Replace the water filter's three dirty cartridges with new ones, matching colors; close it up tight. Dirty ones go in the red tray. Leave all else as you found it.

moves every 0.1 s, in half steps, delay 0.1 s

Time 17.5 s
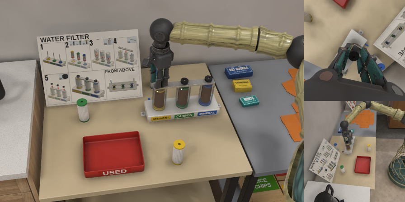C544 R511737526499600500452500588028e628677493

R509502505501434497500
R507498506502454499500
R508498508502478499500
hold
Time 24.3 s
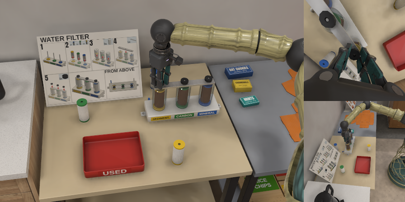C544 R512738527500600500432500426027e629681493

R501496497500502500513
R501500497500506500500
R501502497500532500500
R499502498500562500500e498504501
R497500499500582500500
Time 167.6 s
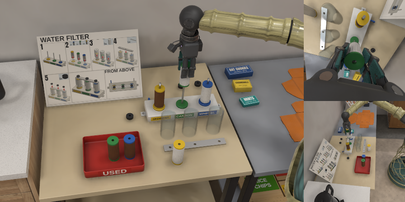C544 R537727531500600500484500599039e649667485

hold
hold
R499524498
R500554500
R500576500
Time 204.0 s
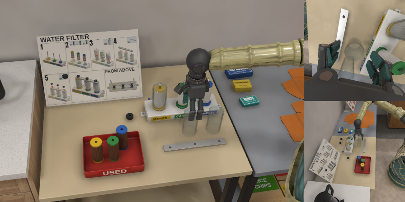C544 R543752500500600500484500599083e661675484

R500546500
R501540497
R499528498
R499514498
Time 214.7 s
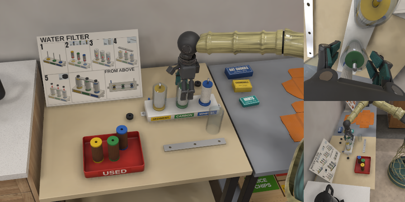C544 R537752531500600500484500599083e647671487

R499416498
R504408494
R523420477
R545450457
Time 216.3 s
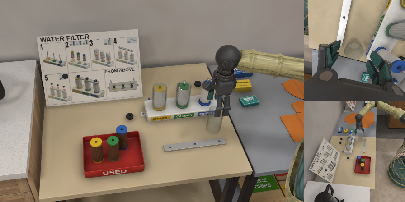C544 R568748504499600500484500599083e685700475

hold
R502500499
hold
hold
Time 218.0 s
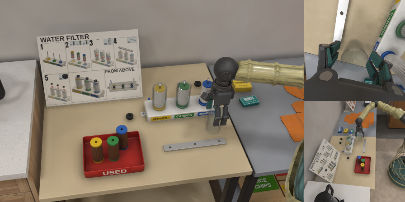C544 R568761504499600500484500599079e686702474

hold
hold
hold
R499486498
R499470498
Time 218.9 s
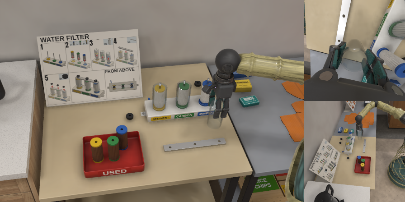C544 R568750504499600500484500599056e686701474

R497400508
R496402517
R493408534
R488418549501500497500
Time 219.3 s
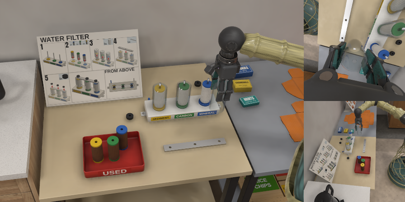C544 R568728506499600500484500599056e683693475

R485432567
R484450579
R484468585
R483482583
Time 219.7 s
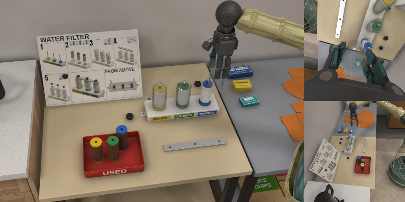C544 R565713520500600499484501599056e676679477

R486494565
R490498543
R496498521
hold
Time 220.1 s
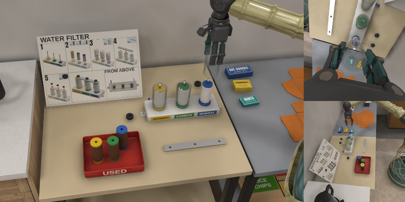C544 R562711534500600500484500599056e668672479

hold
hold
hold
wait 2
R499520498e503516503
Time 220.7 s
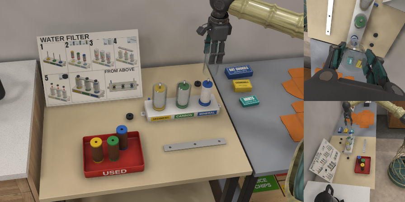C544 R562711535500600500484500599056e668671479

R499544498
R500562500
R499570498
R498572496
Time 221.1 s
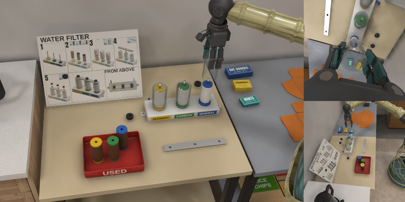C544 R562719535500600500484500599056e669675480

R499570498
R500570496
R500568496
R499552498
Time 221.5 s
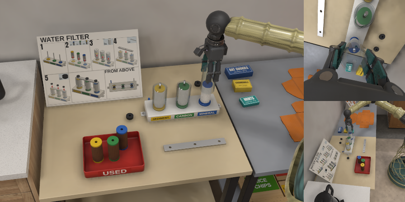C544 R562736535500600500484500599056e670680481

R500534500
R499518498
hold
R498496496
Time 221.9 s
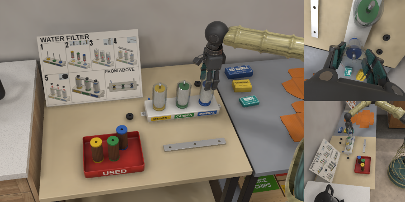C544 R562745535500600500484500599056e670683481

hold
hold
hold
hold
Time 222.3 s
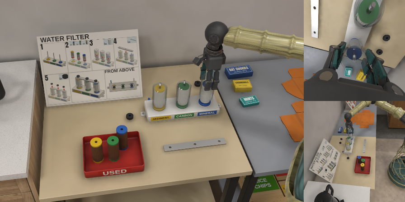C544 R562744535500600500484500599056e670683481

hold
hold
R499500498
R499502498
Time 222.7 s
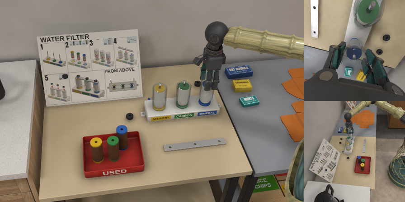C544 R562745535500600500484500599056e670683481

R499504498
R499506498
R499508498
R499510498
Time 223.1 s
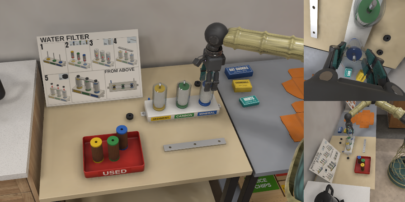C544 R562746535500600500484500599056e670683481

R500510500
R499510498
R499508498
R500508500
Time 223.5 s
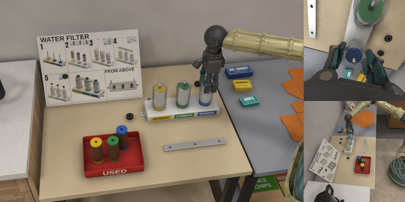C544 R562749535500600500484500599056e670683481

R500508500
R499510498
R499510498
R502512499500500500500
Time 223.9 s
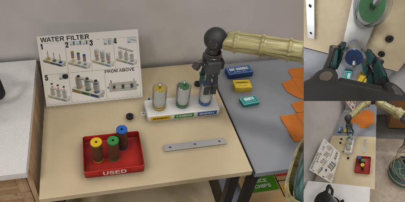C544 R562751535500600500484500599056e670684481

hold
R499498498500500500500
hold
hold
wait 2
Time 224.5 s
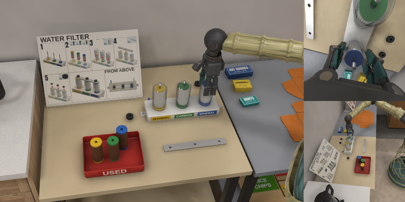C544 R562752535499600500484500599056e670684481

hold
R500498500500500500526
hold
R500498500502500499500
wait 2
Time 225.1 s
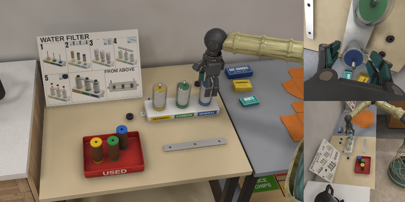C544 R562752535500600500484500599082e670684481

hold
R499474498
R499444498
R498418496
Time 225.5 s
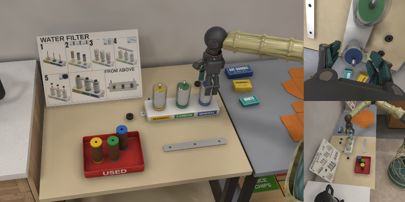C544 R562748535500600500484500599082e670684481

R496408491
R491418469
R483440446499500498466
R477482427
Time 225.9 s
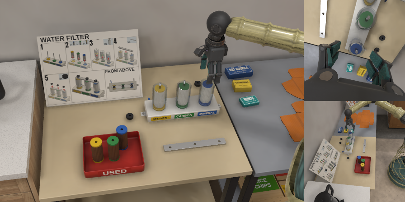C544 R561731531499600501484499599082e671680480

R474522415
R476542413
R477546412
R476548413
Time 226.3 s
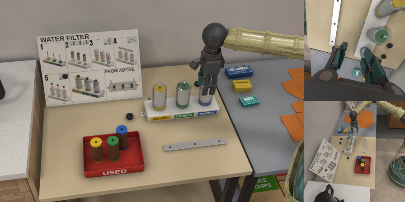C544 R556735513500600501484499599048e672680480

R475548411
R476550413
R478556418
R481568430
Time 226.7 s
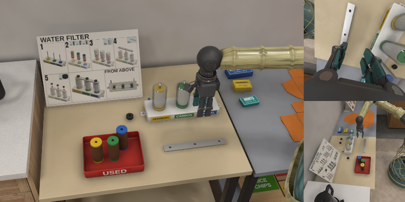C544 R551746495500600501484499599048e670680480

R483578440
R488582457
R494582470
R497568484
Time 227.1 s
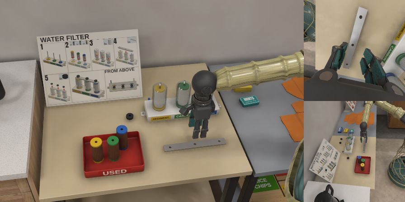C544 R547763484501600501484500599048e666680483

R499546492e496516506
R501524497
hold
hold
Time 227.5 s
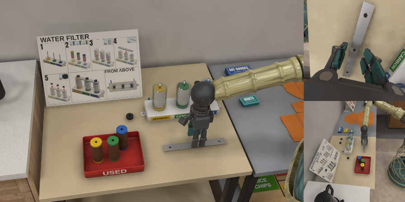C544 R547771482500600500484500599048e664682484

hold
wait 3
R499514498
R499530498
R499534498
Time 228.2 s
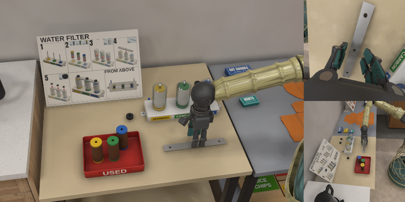C544 R547773482500600500484500599048e663682484

R500526500
R500514500
hold
R499498498
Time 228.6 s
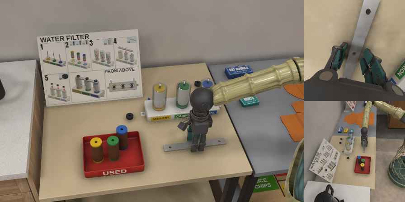C544 R547779482500600500484500599048e661683485

R499498498500500500470
hold
hold
hold
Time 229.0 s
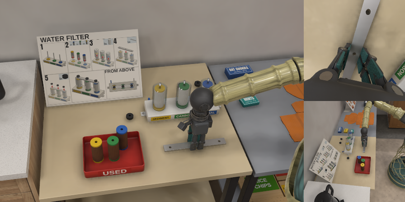C544 R547778482500600500484500599029e661682485

hold
hold
R499488498
R500472500
R500446504
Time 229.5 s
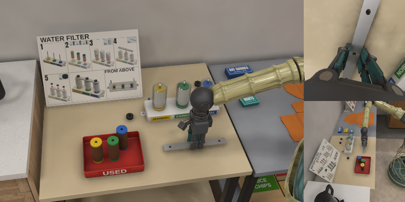C544 R547777482500600500484500599029e662682485

R499426509
R499414522
R498412536
R497418549
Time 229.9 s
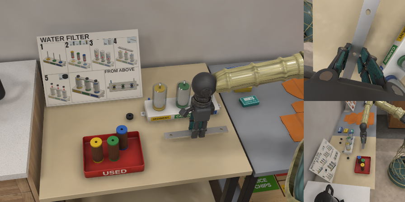C544 R547758487500600500484500599029e666680482

R497426560
R496436571
R496444578
R498450581
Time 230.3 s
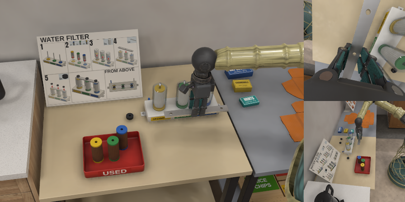C544 R547745500500600499484501599029e666677482

R498452581
R497454580
R496458571
R497468554
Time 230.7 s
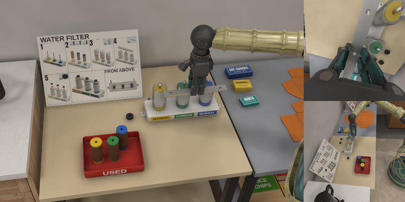C544 R547735518500600499484501599029e662673482

R498478536
R501490517
R500496504
R499498498
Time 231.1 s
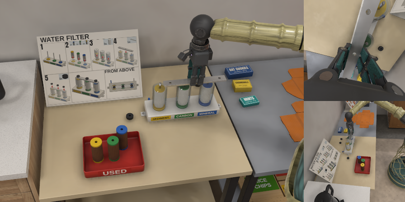C544 R547732525500600500484500599029e660670482

hold
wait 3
R485500506
R472500516
R462500523
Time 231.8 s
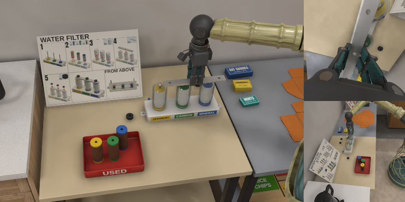C544 R544732526500600500484500599029e656668483

R460502524
R472506516
R484510509
hold
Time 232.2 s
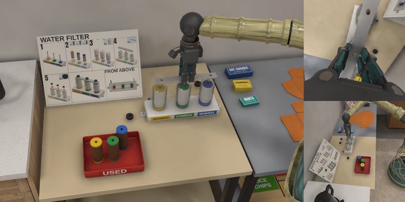C544 R538733530500600499484501599029e649665485

R498500501
hold
hold
hold
R501500497
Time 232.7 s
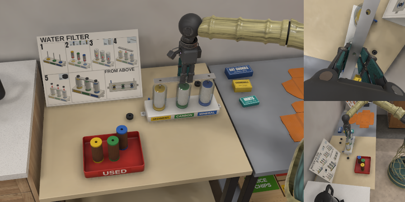C544 R537734531500600500484500599029e648665485

R501502497
R499504498
R499506498
R499508498
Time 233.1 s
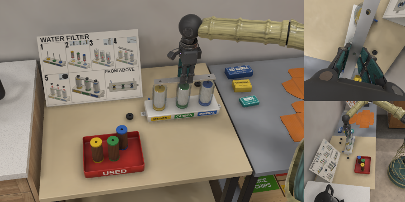C544 R537736531500600500484500599029e648666485

R499508498
R499508498
R499508498
R499508498
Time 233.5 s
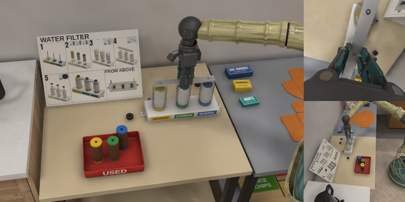C544 R537738531500600500484500599029e648666485

R499506498
R499506498
R499508498
R499510498
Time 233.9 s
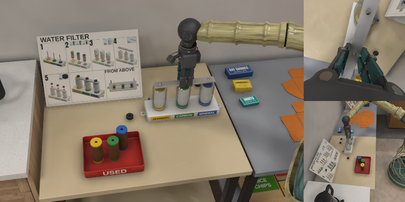C544 R537739531501600500484500599029e647666486

R499496498499500503500
hold
hold
hold
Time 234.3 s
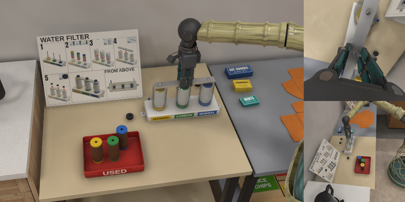C544 R537739531500600500484500599029e648666486

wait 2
R499500498
R497502497
R498502496
hold
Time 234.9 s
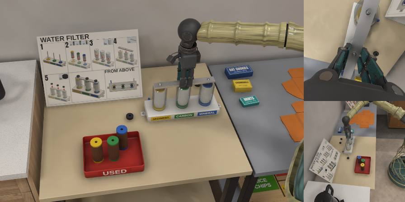C544 R537740531500600500484500599029e648667486

R504496498
hold
R500498500
R501498502
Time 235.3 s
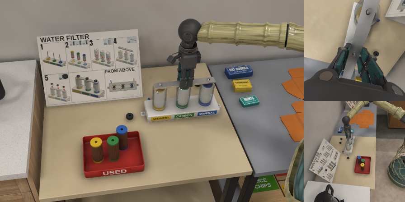C544 R537740531500600500484500599029e648667486

R498498501
hold
R497498499501500502500
R499498498
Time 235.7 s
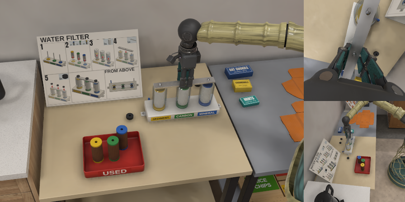C544 R537740531500600499484501599029e648667486

hold
hold
hold
R499500498
R499506498
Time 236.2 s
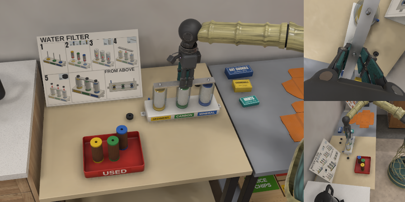C544 R537740531499600500484500599029e648667486

R499506498
hold
hold
hold
R499502498501500497518
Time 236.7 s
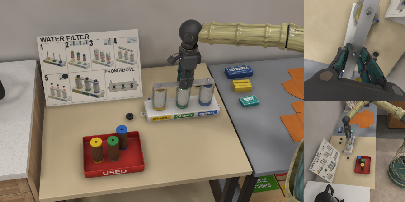C544 R537741531498600500484500599029e649668486

hold
hold
R499498498499500498500
hold
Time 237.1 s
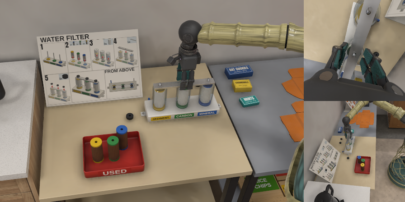C544 R537741531499600500484500599048e648667486

hold
R500470500
R502442506
R512430523
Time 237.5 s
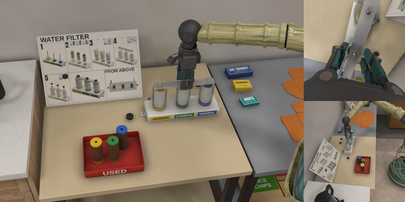C544 R537739531500600500484500599048e648667485

R525442544
R534488564
R538536573
R539562575
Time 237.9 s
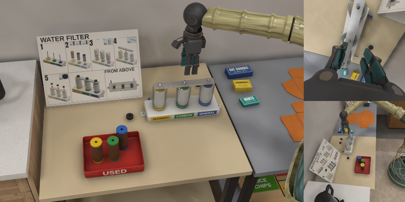C544 R542729540499600500484500599048e649665485

R538566573
R538566569
R537568567
R535572566
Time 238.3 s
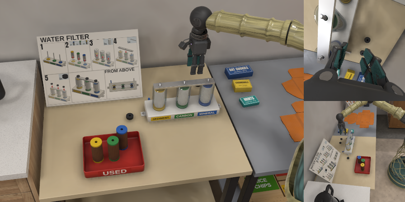C544 R551743556500600499484501599048e648671487

R532578560
R524584546
R518584532
R509568516
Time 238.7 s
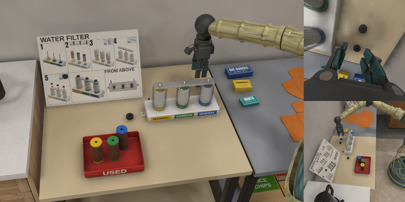C544 R558760569500600499484501599048e645677489

R502548504
R497522499
hold
R498496494
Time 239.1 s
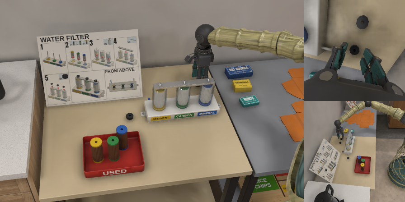C544 R559771572500600499484501599048e642680491

hold
hold
hold
hold
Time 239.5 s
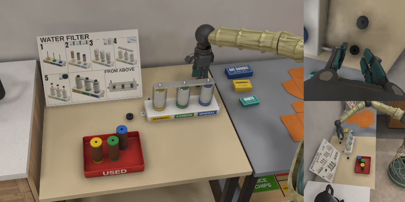C544 R559771572500600500484500599048e643680491

hold
hold
hold
hold
